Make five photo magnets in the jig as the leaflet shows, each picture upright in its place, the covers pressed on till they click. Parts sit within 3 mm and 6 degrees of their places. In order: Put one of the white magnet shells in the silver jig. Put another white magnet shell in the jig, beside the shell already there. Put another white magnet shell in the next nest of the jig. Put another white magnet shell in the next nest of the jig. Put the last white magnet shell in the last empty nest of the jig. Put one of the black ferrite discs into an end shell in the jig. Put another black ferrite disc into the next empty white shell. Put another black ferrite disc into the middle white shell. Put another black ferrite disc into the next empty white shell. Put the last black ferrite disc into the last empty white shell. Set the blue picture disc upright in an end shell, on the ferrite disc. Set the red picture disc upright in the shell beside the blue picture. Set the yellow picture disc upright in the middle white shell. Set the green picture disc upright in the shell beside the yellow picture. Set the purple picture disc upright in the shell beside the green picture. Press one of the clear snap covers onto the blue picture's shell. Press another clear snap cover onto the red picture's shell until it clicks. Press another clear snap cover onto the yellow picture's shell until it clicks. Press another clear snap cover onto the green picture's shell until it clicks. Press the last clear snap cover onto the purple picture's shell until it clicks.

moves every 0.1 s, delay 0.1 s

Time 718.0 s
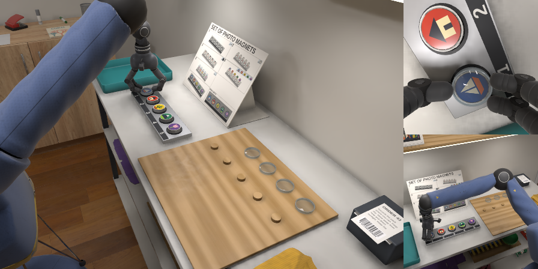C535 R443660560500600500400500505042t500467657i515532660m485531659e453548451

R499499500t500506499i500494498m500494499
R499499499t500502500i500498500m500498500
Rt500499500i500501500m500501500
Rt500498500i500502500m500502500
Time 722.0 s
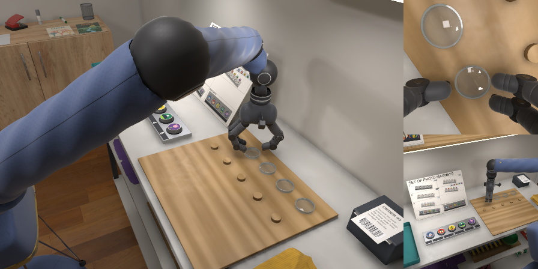C535 R544658457499600500400499508046t500465658i515534660m485534660e488543364

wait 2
R498498501
hold
R498498501
hold
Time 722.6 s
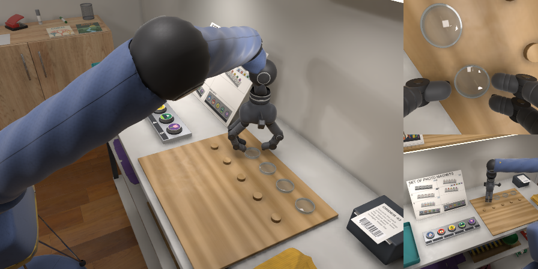C535 R543658457500600500400500508046t500465658i515534660m485534660e488543364

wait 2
R499505501
R499510501e510515499
R499510500e512518497
R500506500e509515497
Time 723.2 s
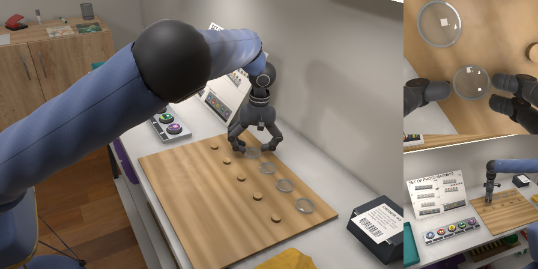C535 R543660458499600500400499508046t500465658i515534660m485534660e490546363

R499502500e505509500
Re503504501
hold
Rt500504500i500495500m500495500
